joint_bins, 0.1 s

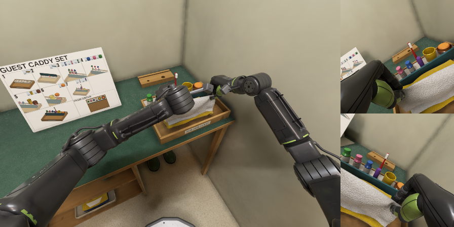R joints 43 33 -30 87 52 -58 4, 625 -182 142, 20 23 -95, 89 36 28, 5, tips 13 30 124, 17 51 125, 3 51 127, -12 47 122, -28 49 110. L joints 56 6 -62 96 1 -103 81, 555 -6 162, 29 -2 -96, -89 -37 -26, 2, tips 15 -31 124, 17 -47 124, 4 -47 126, -13 -47 122, -28 -49 110. Torso joints 433. Base. Head 0 48. Camera 103 -2 600, 67 0 -75, 0 -100 0

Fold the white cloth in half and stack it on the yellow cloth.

129 127 128 126 128 128 127 0 128 128 128 128 128 128 128 128 128 128 128 128 128 128 128 128 128 128 127 128 130 128 0 128 128 128 128 128 128 128 128 128 128 128 128 128 128 128 128 128 128 128 128 128
